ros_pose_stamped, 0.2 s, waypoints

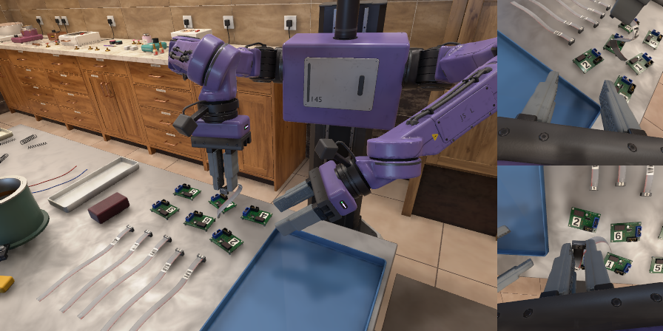R 617 -140 934, 16 5 -99, 2 -100 -5, 17. L 621 -28 885, 28 -80 -54, -94 -34 0, 54. Camera 1044 91 1263, -78 -33 -52, -35 93 -7
right_pose: {position: {x: 0.6168, y: -0.1401, z: 0.9340}, orientation: {x: -0.996, y: -0.010, z: -0.081, w: 0.024}}
right_gripper: {position: 0.0166}
left_pose: {position: {x: 0.6212, y: -0.0281, z: 0.8852}, orientation: {x: 0.718, y: -0.503, z: 0.392, w: 0.279}}
left_gripper: {position: 0.0535}

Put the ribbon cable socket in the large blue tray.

right_pose: {position: {x: 0.6212, y: -0.1324, z: 0.9690}, orientation: {x: -0.985, y: -0.068, z: -0.156, w: 0.028}}
right_gripper: {position: 0.0000}
left_pose: {position: {x: 0.5998, y: 0.0302, z: 0.8948}, orientation: {x: 0.748, y: -0.467, z: 0.396, w: 0.254}}
left_gripper: {position: 0.0635}
